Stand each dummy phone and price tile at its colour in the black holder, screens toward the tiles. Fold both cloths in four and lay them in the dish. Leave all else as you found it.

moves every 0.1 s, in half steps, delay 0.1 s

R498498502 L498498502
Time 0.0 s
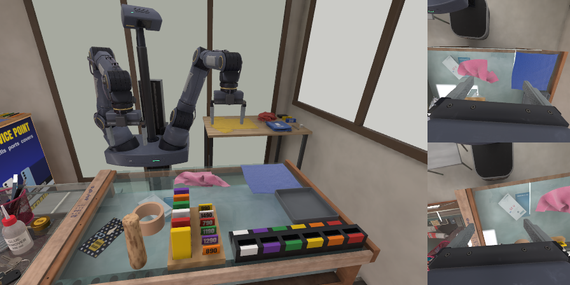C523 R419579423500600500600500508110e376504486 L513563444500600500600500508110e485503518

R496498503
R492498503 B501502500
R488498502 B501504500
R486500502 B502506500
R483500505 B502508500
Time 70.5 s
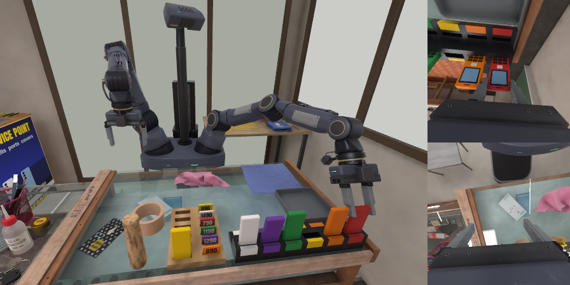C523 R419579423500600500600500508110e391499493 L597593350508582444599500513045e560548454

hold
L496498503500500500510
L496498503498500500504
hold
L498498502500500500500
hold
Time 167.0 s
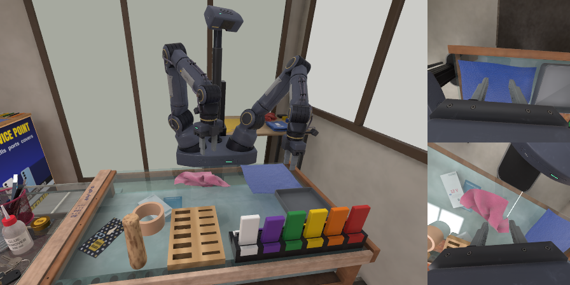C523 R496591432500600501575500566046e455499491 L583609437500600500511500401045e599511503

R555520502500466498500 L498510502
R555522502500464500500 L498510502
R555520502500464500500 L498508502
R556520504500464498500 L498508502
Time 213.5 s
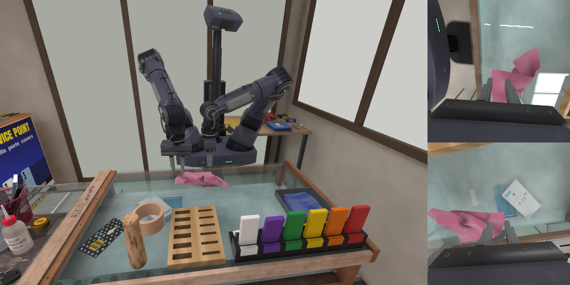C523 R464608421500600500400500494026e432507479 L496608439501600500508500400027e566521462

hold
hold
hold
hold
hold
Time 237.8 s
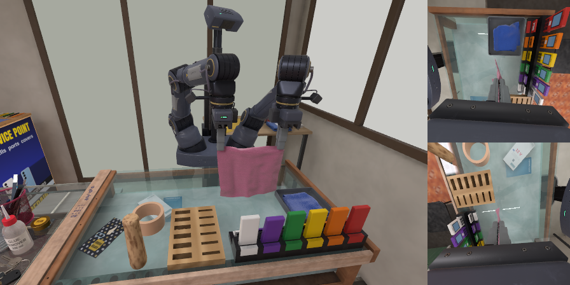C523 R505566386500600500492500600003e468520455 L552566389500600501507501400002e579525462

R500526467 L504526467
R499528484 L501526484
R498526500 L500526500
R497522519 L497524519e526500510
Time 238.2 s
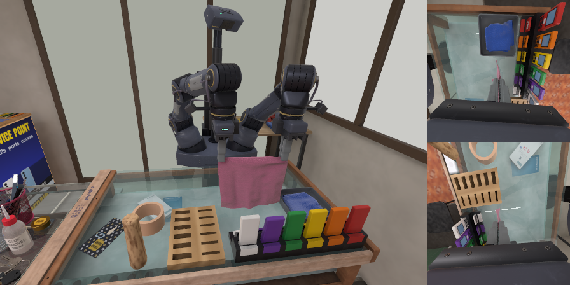C523 R505571379500600500492500600003e472528449 L553571383500600501507501400002e575530456

R495520531 L497520531e534494518
R495520541 L495518541
R494518548 L494518548
R495518550 L495518552
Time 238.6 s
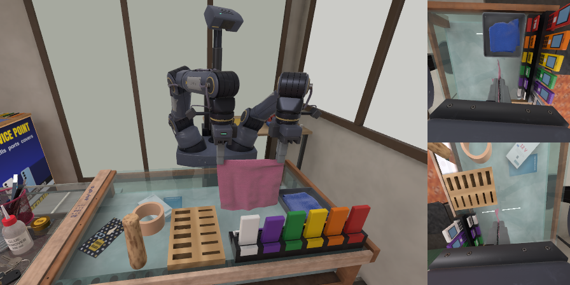C523 R505576386500600500492500600003e467522454 L552576389500600500508500400002e582528460

R495518552 L495518552
R495518552 L495518550
R495520550 L495520550
R494522548 L497522549
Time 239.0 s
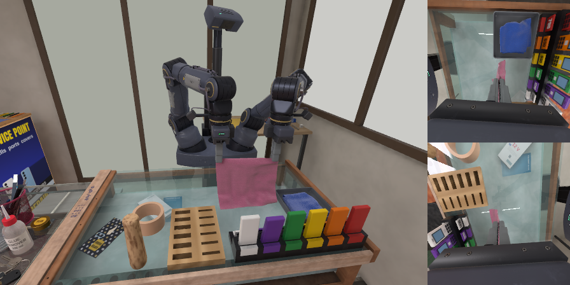C523 R504580396500600500492500600003e461515461 L551580400500600500508500400002e588523468

R494524548 L496524547
R494528548 L494528546
R494530546 L494530546
R494532546 L496532545
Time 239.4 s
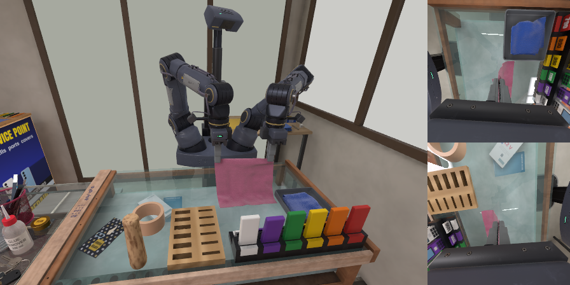C523 R503586406500600500492500600003e457510466 L551586409500600500508500400002e591520475

R496532543 L496532545e516496520
R496534543 L496532543
R496534543e499490516 L496534543
R496536543 L496536543
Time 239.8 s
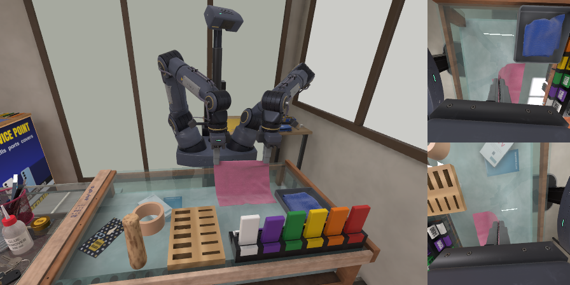C523 R502594416500600500492500600003e455507471 L550594419500600500508500400002e595518481

R495534541 L495534541
R495534541 L495536541
R495534541 L497534541
R495534540 L497534541
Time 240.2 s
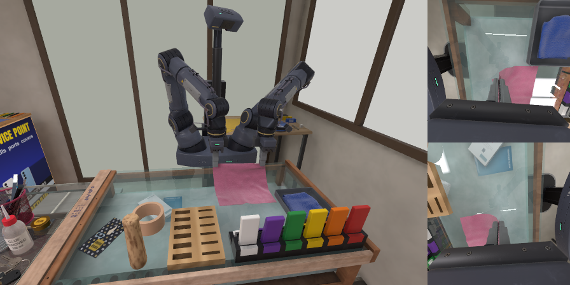C523 R502601423500600500492500600003e454506474 L549601427500600500508500400002e596517484

R495536540 L497534539
R494536538 L496534537
R496534537 L496534537
R496532537 L494532538
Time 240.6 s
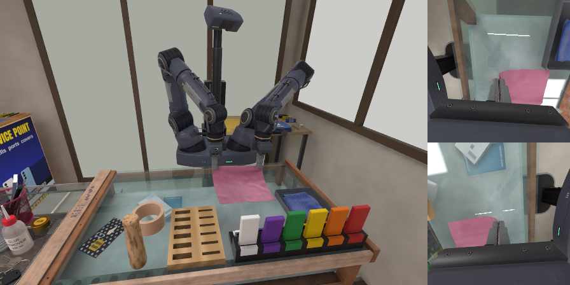C523 R501609431500600500492500600003e454505475 L549609434500600500508500400002e596516486

R496532537 L494532538
R496530533 L496530535
R495528531 L498528533
R497524527 L497524527
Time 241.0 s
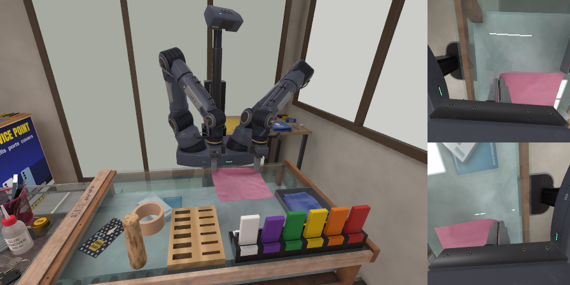C523 R501616438500600500492500600003e455505475 L548616442500600500508500400002e596515487

R496520525 L496520523
R497514519 L497514517
R498508511 L498508513
hold
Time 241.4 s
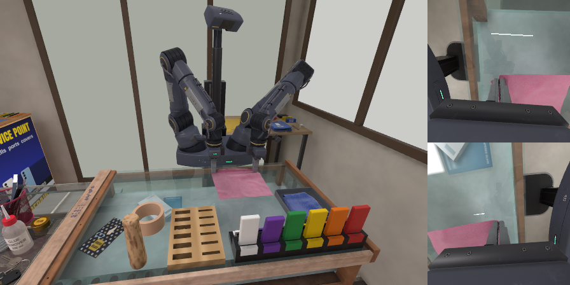C523 R501619442500600500492500600003e456505475 L548620446500600500508500400002e596515487

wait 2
R498500502 L500500502
R498504502 L500504502
L500506502
hold
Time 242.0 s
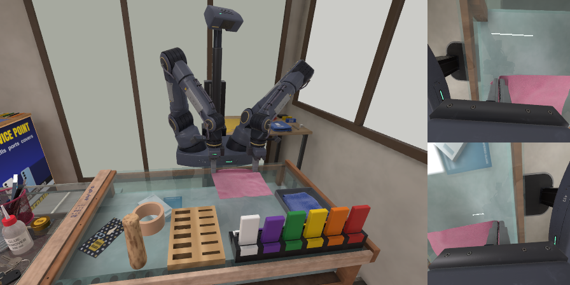C523 R500620442500600500492500600003e456505475 L548620446500600500508500400002e596515487

hold
hold
R499502504500500500528 L499500504500500500528
R498502511 L498500511
R499500514 L499500514
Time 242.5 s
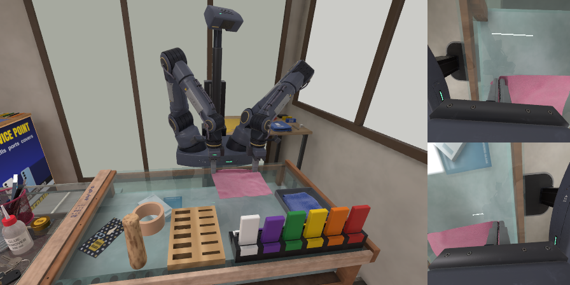C523 R500621443500600500492500600003e457505475 L548621446500600500507500400002e596515486

R497500517 L499500516
R497500515 L497500515
R498500513 L496500513
R500500510 L498500511
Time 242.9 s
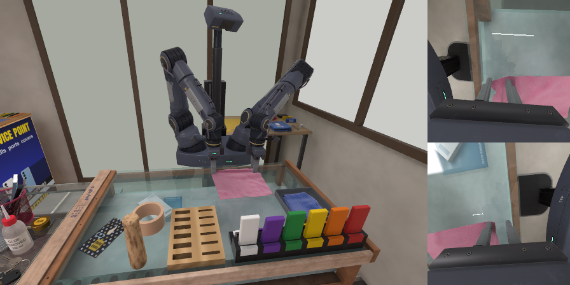C523 R500621446500600500492500600031e456504476 L548621449500600500507500400030e596514488

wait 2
R498500502
hold
R498494502500500500515 L500494502500500500516
R498486502 L500486500
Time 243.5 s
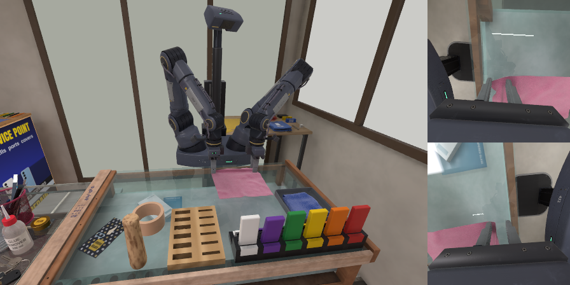C523 R500621446500600500492500600031e456504477 L548621450500600500507500400030e596514489

R500478500 L498476498
R503472495 L497470494
R511472480 L498472480
R519478458500496500500 L501480459500496500500
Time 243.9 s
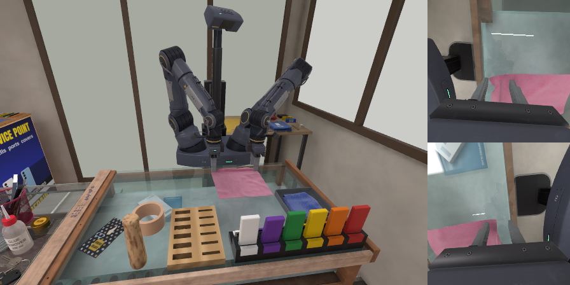C523 R500617446500600500492500600046e454503479 L547617449500600500507500400046e595512491

R526488442500494500500 L502486445500494500500
R529494436500494500500 L503492438500494500500
R528502438500496500500 L502500441500496500500
R523510445500496500500 L499510449500496498500
